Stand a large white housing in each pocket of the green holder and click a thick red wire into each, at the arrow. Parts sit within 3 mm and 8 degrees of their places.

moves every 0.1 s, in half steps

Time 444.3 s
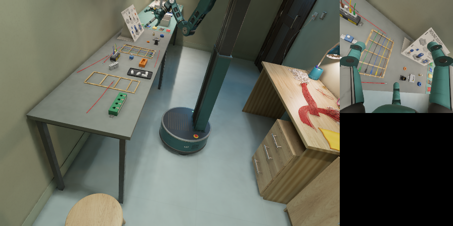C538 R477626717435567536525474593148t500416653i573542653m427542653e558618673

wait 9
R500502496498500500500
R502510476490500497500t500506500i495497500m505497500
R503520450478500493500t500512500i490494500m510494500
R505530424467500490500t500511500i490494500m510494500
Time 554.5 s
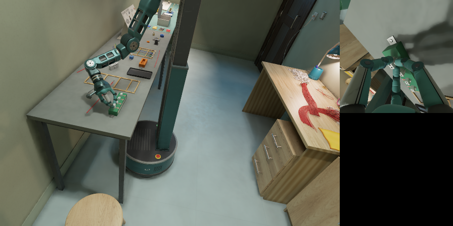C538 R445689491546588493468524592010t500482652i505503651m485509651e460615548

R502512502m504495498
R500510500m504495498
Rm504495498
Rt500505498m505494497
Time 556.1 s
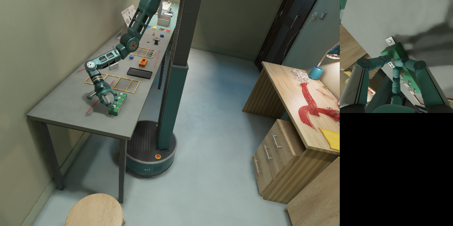C538 R446691491546589493468524592017t500477652i505503648m481511651e460615548

Ri507504503
hold
Ri507504504
R498498500i508504504
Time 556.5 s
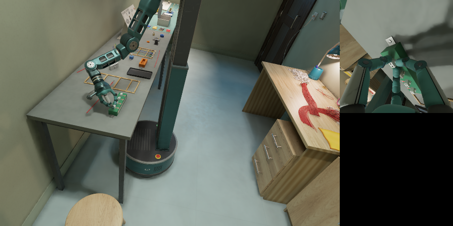C538 R446691491546589493468524592016t500479652i506504648m482510652e460615548

R498496500i508505505
R498492500
R498486500
R496480502
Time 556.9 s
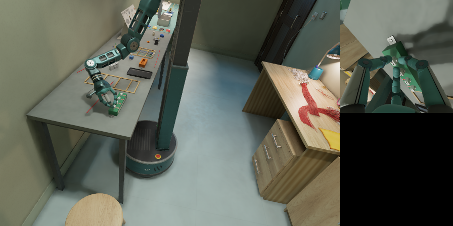C538 R445689491546589493468524592021t500479652i513508653m482510652e461615548

R494472502i502501500
R492464501t500499500i505503499m499500500
R490460501
R492468501
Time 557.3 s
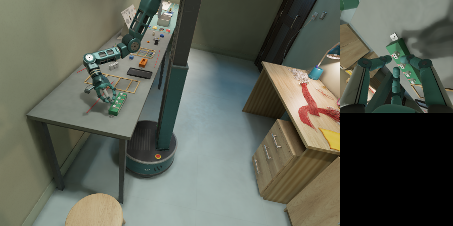C538 R443681491546589493468524592025t500478652i517510652m482511652e462616550

R494476502
Ri501501501
hold
R500500500
Rm499500501
Rt500499501i501500500
Rt500491503i508505502m492505503
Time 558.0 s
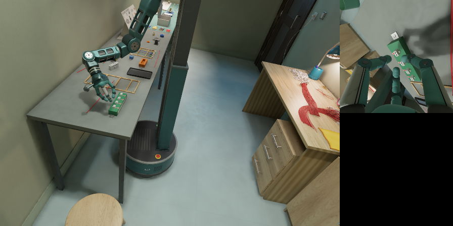C538 R443679492546589493468524592028t500478652i519511653m481511653e462616550

Rt500472506i525515505m475514505
Rt500456504i542524503m458524503
Rt500451497i544526497m456526497
Ri531518494m469518494
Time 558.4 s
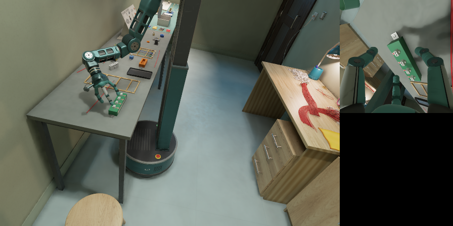C538 R443679492546589493468524592115t500434657i557533657m443533657e462616550

Rt500480495m484509495
hold
hold
Rt500500499
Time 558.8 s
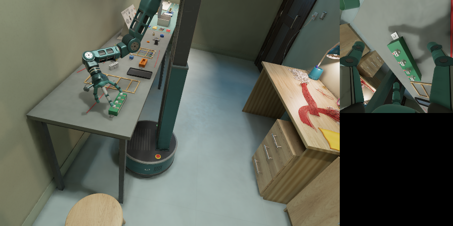C538 R443679492546589493468524592148t500414652i572542652m427542653e462616550

R500498500t500508500i497499500m502499500
R494494504495496510500t500514500i492496500m507496500
R488488507493490522500t500513500i489494500m510494500
R483480511490486531500t500509500i490494500m510495500
